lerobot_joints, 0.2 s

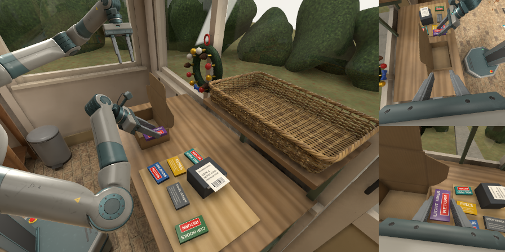R joints 62 37 -58 129 -147 105 71, 652 -189 139, 71 -5 -70, -7 -100 0, 54. L joints 97 30 -59 72 -76 107 -43, 680 160 358, -2 -42 -91, -100 5 -1, 50. Torso joints 635. Base. Camera 427 -770 642, 46 64 -61, 83 -56 3
{"right_j1.pos": 62.2, "right_j2.pos": 37.5, "right_j3.pos": -58.1, "right_j4.pos": 128.7, "right_j5.pos": -147.2, "right_j6.pos": 104.7, "right_j7.pos": 70.5, "right_grip.pos": 42, "left_j1.pos": 97.1, "left_j2.pos": 30.1, "left_j3.pos": -58.6, "left_j4.pos": 71.8, "left_j5.pos": -75.6, "left_j6.pos": 107.4, "left_j7.pos": -42.5, "left_grip.pos": 39, "t1.pos": 635.2, "forward.pos": 0.0, "left.pos": 0.0, "turn_left.pos": 0.0}

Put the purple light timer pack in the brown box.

{"right_j1.pos": 70.1, "right_j2.pos": 29.5, "right_j3.pos": -68.7, "right_j4.pos": 122.6, "right_j5.pos": -146.7, "right_j6.pos": 104.1, "right_j7.pos": 78.3, "right_grip.pos": 40, "left_j1.pos": 97.1, "left_j2.pos": 30.1, "left_j3.pos": -58.6, "left_j4.pos": 71.8, "left_j5.pos": -75.5, "left_j6.pos": 107.4, "left_j7.pos": -42.5, "left_grip.pos": 39, "t1.pos": 634.9, "forward.pos": 0.1, "left.pos": 0.1, "turn_left.pos": 0.0}
